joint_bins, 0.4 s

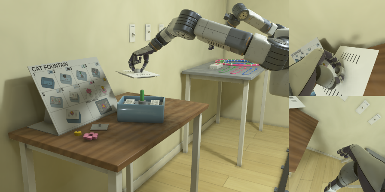R joints 100 41 -71 113 -109 98 -114, 530 -137 299, 0 0 -100, 100 0 0, 96, tips 15 -12 123, 21 106 124, 4 106 125, -13 107 122, -28 104 102. L joints 111 24 -122 66 68 -70 89, 758 270 197, 15 12 -98, -74 -64 -19, 26, tips 15 -26 124, 24 -66 125, 7 -68 125, -10 -43 56, -22 -42 51. Torso joints 605. Base. Camera -389 1300 434, 71 -67 -24, -68 -73 0

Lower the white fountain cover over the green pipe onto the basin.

128 128 128 128 128 128 128 255 128 128 128 128 128 128 128 128 128 128 128 128 128 128 128 148 151 126 168 131 76 173 28 128 128 128 128 128 128 128 128 128 128 128 128 128 128 128 128 128 128 128
